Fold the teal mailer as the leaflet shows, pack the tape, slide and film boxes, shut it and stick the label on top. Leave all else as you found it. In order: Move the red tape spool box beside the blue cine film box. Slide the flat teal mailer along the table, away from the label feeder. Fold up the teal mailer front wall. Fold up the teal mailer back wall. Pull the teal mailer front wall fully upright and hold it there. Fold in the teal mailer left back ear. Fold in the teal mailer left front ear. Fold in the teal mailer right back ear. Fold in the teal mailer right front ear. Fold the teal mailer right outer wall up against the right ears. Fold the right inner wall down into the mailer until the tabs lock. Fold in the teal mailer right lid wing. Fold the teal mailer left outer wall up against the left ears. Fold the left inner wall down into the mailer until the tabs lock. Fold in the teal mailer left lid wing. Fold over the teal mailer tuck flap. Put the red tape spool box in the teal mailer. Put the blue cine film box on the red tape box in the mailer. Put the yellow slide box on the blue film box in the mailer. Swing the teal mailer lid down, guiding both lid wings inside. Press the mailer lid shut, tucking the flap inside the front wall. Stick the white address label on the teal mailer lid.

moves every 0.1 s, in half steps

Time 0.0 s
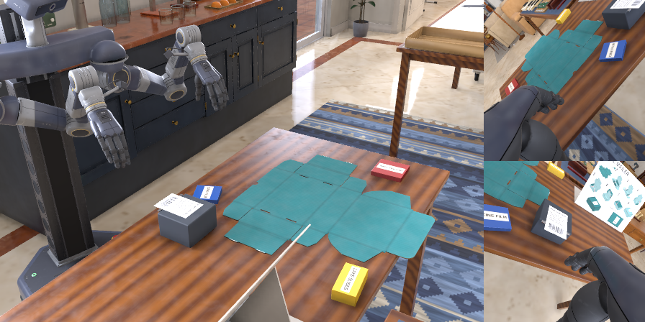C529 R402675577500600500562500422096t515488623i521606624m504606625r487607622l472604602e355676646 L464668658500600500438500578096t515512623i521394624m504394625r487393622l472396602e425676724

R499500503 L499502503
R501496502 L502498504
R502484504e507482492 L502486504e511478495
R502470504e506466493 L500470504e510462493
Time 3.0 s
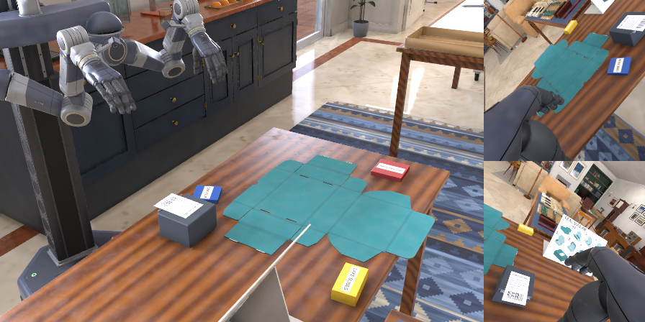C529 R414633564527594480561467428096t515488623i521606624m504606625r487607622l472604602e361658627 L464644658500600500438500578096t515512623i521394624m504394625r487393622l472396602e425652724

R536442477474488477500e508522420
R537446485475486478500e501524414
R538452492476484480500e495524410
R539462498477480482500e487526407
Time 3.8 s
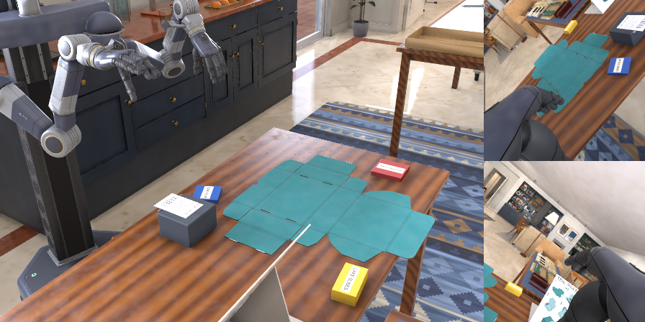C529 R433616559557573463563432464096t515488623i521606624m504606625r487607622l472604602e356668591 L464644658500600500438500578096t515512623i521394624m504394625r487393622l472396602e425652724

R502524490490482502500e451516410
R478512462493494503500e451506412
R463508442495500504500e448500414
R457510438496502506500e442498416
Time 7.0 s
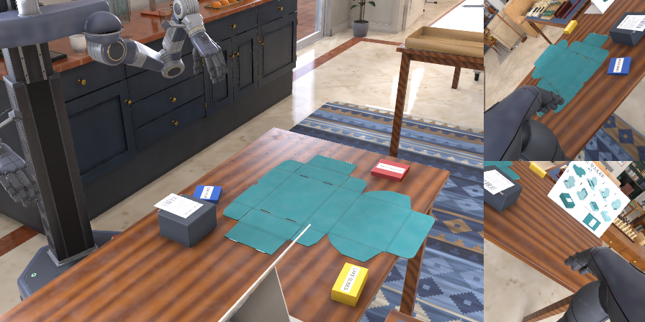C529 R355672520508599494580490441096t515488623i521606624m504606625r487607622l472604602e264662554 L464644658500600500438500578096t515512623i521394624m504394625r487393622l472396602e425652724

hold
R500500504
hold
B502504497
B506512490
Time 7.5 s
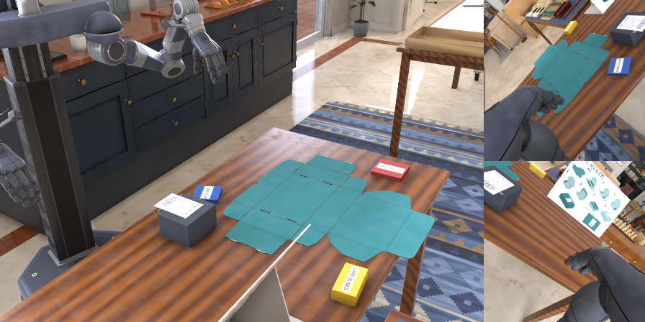C529 R355672520509599494580489441096t515488623i521606624m504606625r487607622l472604602e264663555 L464644658501600500438500578096t515512623i521394624m504394625r487393622l472396602e425652724

B513523482
B519533474
B524542467
B527549461
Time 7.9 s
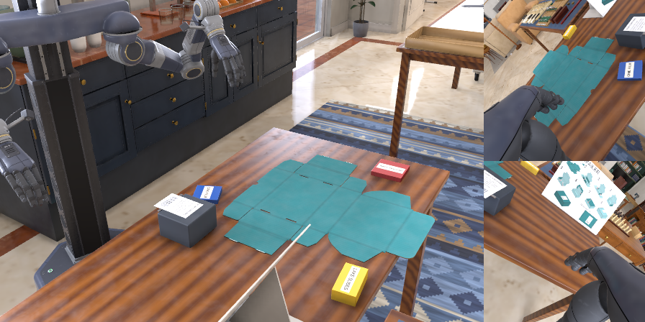C529 R361672521508599493574490434096t515488623i521606624m504606625r487607622l472604602e272662561 L482644648500600500445500584096t515512623i521394624m504394625r487393622l472396602e445652719

B530553458
B532555456
B532555455
B530554458
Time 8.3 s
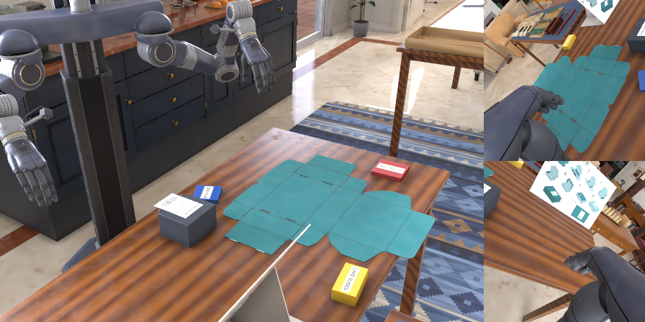C529 R368672521507599492564489424096t515488623i521606624m504606625r487607622l472604602e287662573 L506643631501600500457500590096t515512623i521394624m504394625r487393622l472396602e480652705

B527550462
B524544466
B520536471
B515526478
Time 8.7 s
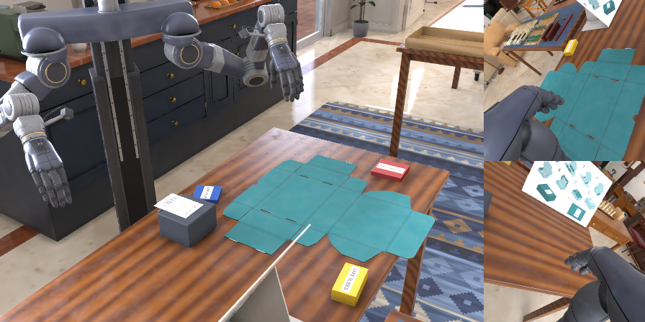C529 R378672521506599491557490419096t515488623i521606624m504606625r487607622l472604602e302662580 L526644617500600500466500594096t515512623i521394624m504394625r487393622l472396602e507653692

B509514487
hold
hold
hold
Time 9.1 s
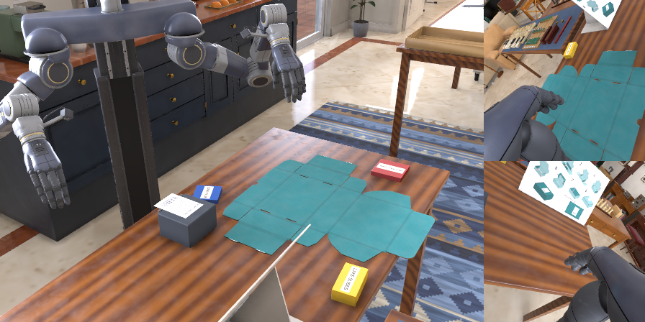C529 R377672520506599491556489418096t515488623i521606624m504606625r487607622l472604602e304662581 L525643614501600500467500595096t515512623i521394624m504394625r487393622l472396602e512652689

hold
hold
hold
hold
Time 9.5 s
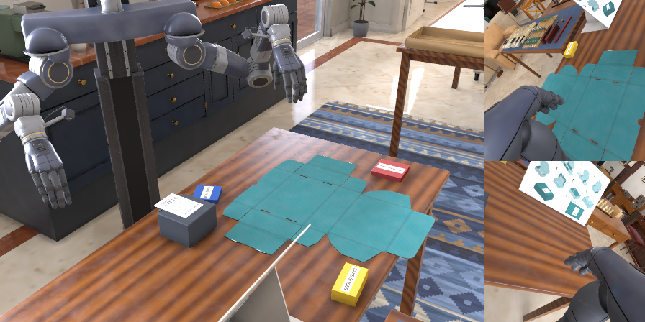C529 R378672520506599491556490418096t515488623i521606624m504606625r487607622l472604602e304662580 L527644614500600500467500595096t515512623i521394624m504394625r487393622l472396602e512653689

hold
R502500504 L502502504i500499500
Lt500504499i500494498m500497499r500499500
Lt499512494i500487493m500490494r500494497l500497498
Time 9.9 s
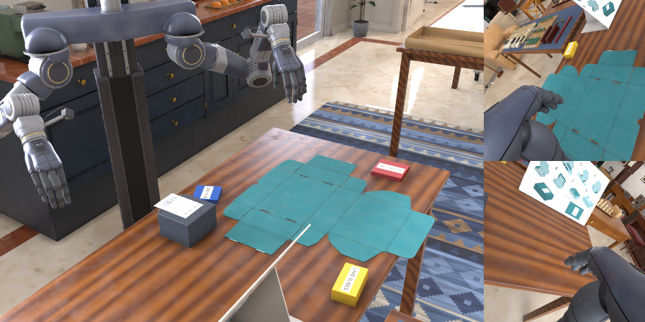C529 R378672520506599491556489418096t515488623i521606624m504606625r487607622l472604602e304662581 L526644614500600500467500595096t515515622i521391623m504392625r487392621l472395602e512653689

Lt499518489i500482489m500486491r500488492l500493495
Lt504518487i500482486m500481486r500480486l498485488
Lt501512489r500486489l498484486
Lt502507494i500494494m500491493
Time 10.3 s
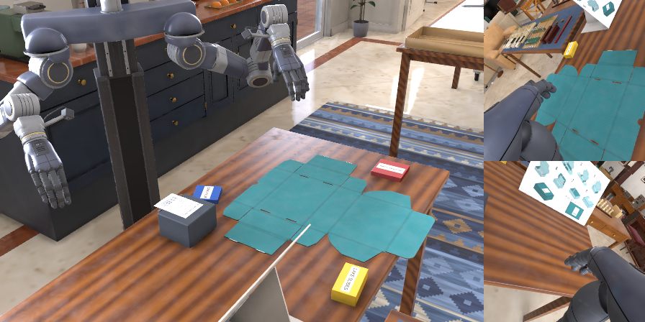C529 R378672520506599491556489418096t515488623i521606624m504606625r487607622l472604602e304662581 L526644614500600500467500595096t517534609i521372609m504373611r487374609l470382591e512653689

Lt498503497r500495495
Lr500496497l499496495
L510508502500498500500t499495504i500508506m500507505r500506505l502506506
L536522501500492500500t500488509i500513510m500513510r500511510l502510510
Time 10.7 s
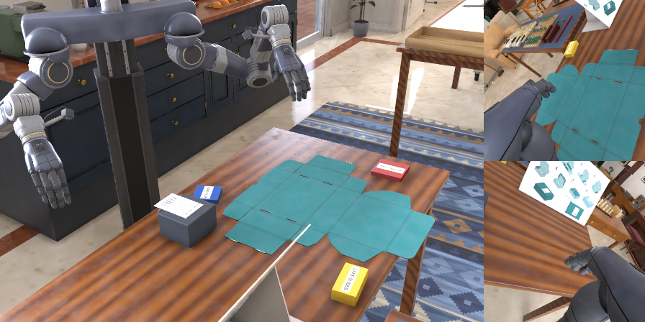C529 R378672520506599491556489418096t515488623i521606624m504606625r487607622l472604602e304662581 L527644614500600500467500594096t515536607i521372609m504371610r487372607l470378587e512653689

L565538499500486500500t500489509i500513510m500512510r500512509l501505505
L590552495498482501500t500491507i500505504m500505504r500505504l500503503
L605560494498478501500r500504502e500512489
L613564493500476500500t500498501i500505502m500503501e503506488
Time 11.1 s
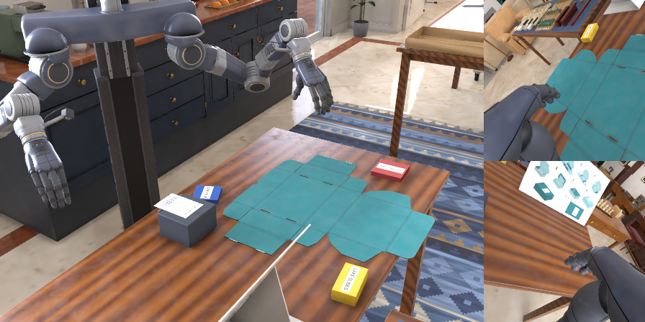C529 R378672520506599491556489418096t515488623i521606624m504606625r487607622l472604602e304662581 L544654613499600500455500589096t515523618i521383617m504382618r487382615l472387596e510657687

L615564492499476498500t500504497i500502502m500503502e507504481
L613566493499476498500t500501499i500501501
L613566493499476498500t500494502i500502500m500501500
L615566492499476498500t500483506i500509503m500505501
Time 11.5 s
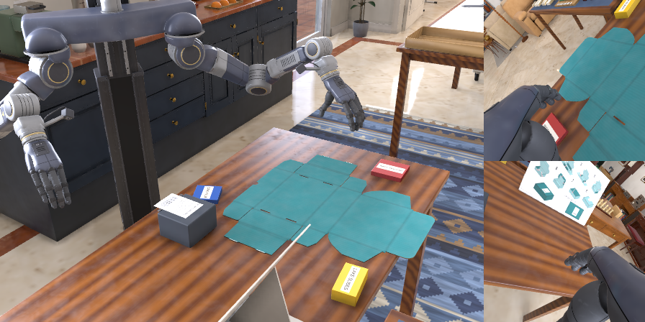C529 R378672520506599491556489418096t515488623i521606624m504606625r487607622l472604602e304662581 L569668611499600500439500580096t515522618i521386619m504385620r487384616l472387596e512658682

L615566492499476498500t500499500i500499500m500499500e520490467
L615564492499476498500t500505498m500498500
L617564491499474498500
L617564491499474498500
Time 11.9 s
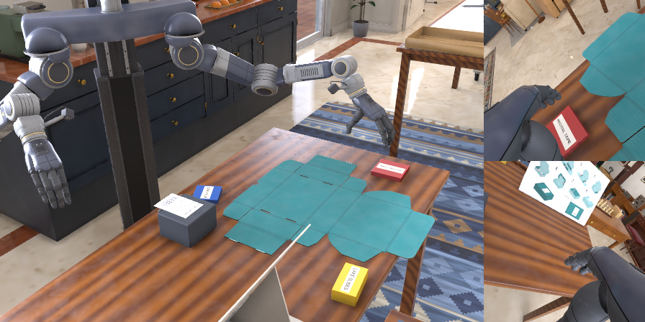C529 R378672520506599491556489418096t515488623i521606624m504606625r487607622l472604602e304662581 L596684609499600500424499565096t515521618i521385619m504385620r487384616l472387596e518655672

L610560492499478498500
L596550494498482496500
L576538494500486496500
L545520497
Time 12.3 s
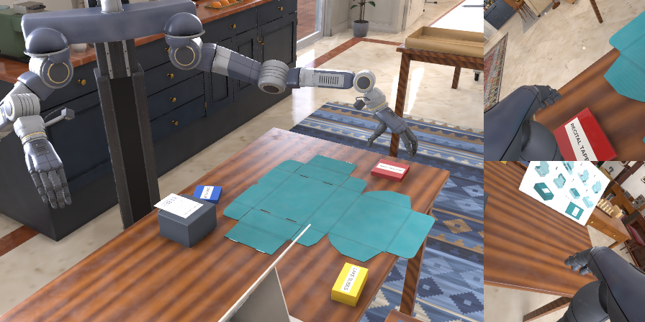C529 R378672520506599491556489418096t515488623i521606624m504606625r487607622l472604602e304662581 L613694608499600500417499556096t515521618i521385619m504384620r487384616l472387596e524647656

L521504497499496498500
hold
hold
hold
hold
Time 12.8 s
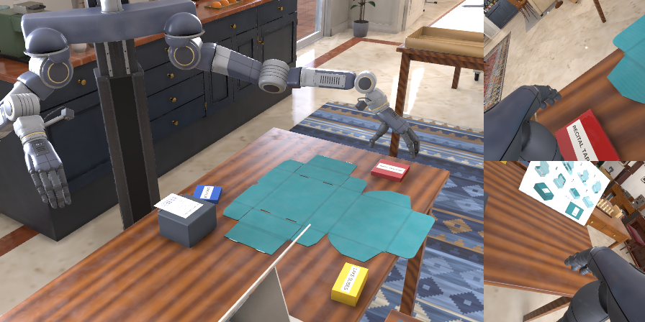C529 R378672520506599491556489418096t515488623i521606624m504606625r487607622l472604602e304662581 L613693608500600500416500555096t515521618i521385619m504384620r487384616l472387596e524646654

L510506502
hold
hold
L508528507
